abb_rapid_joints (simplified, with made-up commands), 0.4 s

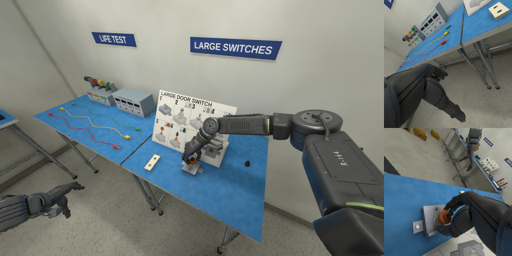R joints 91 38 -110 92 122 -48 -60, 501 -89 58, 0 -2 -100, -12 99 -2, 32, tips 12 17 104, 20 61 105, 5 62 105, -9 34 54, -19 34 47. L joints -11 103 -27 123 32 -27 73, 416 386 36, 0 0 -100, -100 0 0, 81, tips 13 10 103, 18 -89 104, 3 -90 105, -11 -90 102, -24 -88 86. Torso joints 730. Base. Head -10 40. Camera 150 -28 565, 75 -13 -65, -17 -99 -1
T_ROB_R: MoveAbsJ [91.1,37.5,-110.2,92.0,122.0,-47.7,-59.9], v10, fine, tool0;
T_ROB_R: g_MoveTo 31.6;
T_ROB_R: Set_thumb [12.4,17.2,104.3];
T_ROB_R: Set_index [20.2,61.3,104.9];
T_ROB_R: Set_middle [4.9,61.5,104.9];
T_ROB_R: Set_ring [-8.6,33.8,54.0];
T_ROB_R: Set_little [-18.8,34.2,47.1];
T_ROB_L: MoveAbsJ [-10.7,103.3,-26.8,123.0,32.2,-27.2,73.4], v10, fine, tool0;
T_ROB_L: g_MoveTo 80.6;
T_ROB_L: Set_thumb [12.6,10.3,103.3];
T_ROB_L: Set_index [17.7,-89.0,104.3];
T_ROB_L: Set_middle [3.3,-89.5,105.3];
T_ROB_L: Set_ring [-10.6,-90.1,102.1];
T_ROB_L: Set_little [-23.7,-87.9,85.7];
Set_torso [729.6];
Set_base [0.0,0.0,0.0];
Set_head [-9.9,40.0];

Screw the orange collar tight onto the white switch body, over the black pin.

T_ROB_R: MoveAbsJ [87.0,31.1,-104.5,80.3,127.8,-67.2,-86.8], v150, fine, tool0;
T_ROB_R: g_MoveTo 31.2;
T_ROB_R: Set_thumb [12.4,17.0,104.3];
T_ROB_R: Set_index [20.7,60.3,104.9];
T_ROB_R: Set_middle [4.9,61.3,104.9];
T_ROB_R: Set_ring [-8.6,34.4,54.9];
T_ROB_R: Set_little [-17.9,34.3,47.5];
T_ROB_L: MoveAbsJ [-10.7,103.2,-26.9,123.2,31.8,-27.3,73.6], v10, fine, tool0;
Set_torso [730.5];
Set_base [-0.1,0.0,0.0];
Set_head [-10.0,40.0];
